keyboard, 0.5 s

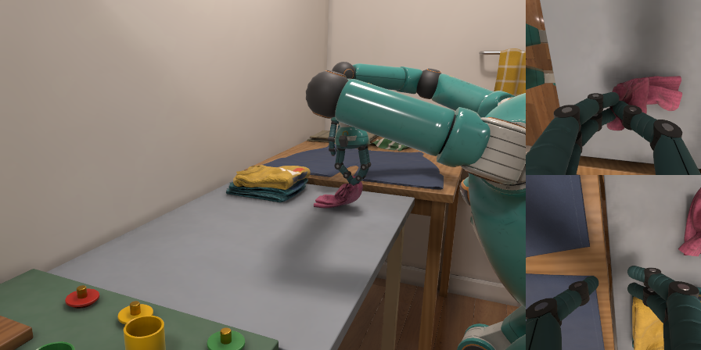R 241 297 1410, -1 100 1, -46 0 -89, 34, tips 0 -27 145, 12 25 147, -12 25 147. L 247 334 1195, 10 99 -7, -86 12 50, 0, tips 0 8 144, 12 -2 145, -12 -3 147. Base. Camera 425, 0 26 97, 100 1 0

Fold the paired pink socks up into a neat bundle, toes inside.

R> x1 L> a1 r1 w1 k1 l1
